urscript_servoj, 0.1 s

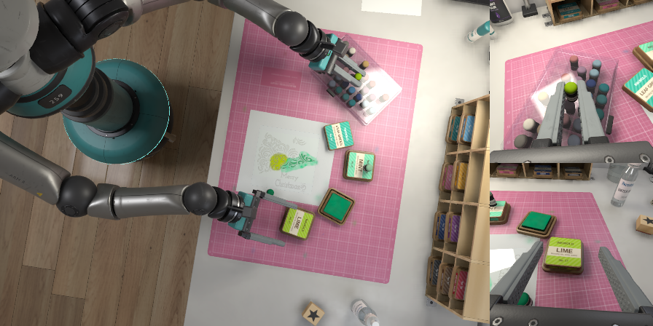R joints 59 -11 -61 58 -164 44 33, 591 234 65, 72 50 -48, 58 -82 0, 80. L joints -10 47 35 103 -147 62 18, 412 580 64, 70 42 -57, 51 -86 0, 16. Torso joints 93. Camera 449 213 1116, -3 3 -100, 59 81 1
servoj([1.0222, -0.2006, -1.0593, 1.0177, -2.8629, 0.7656, 0.5678]) # right
rq_move(0) # right
servoj([-0.1692, 0.8234, 0.6071, 1.8025, -2.5659, 1.0830, 0.3147]) # left
rq_move(204) # left
set_torso([0.093])

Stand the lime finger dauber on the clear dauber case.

servoj([1.0638, -0.2373, -1.1048, 0.9390, -2.8566, 0.7549, 0.6184]) # right
servoj([-0.1739, 0.8138, 0.6026, 1.7895, -2.5742, 1.0641, 0.3089]) # left
rq_move(223) # left
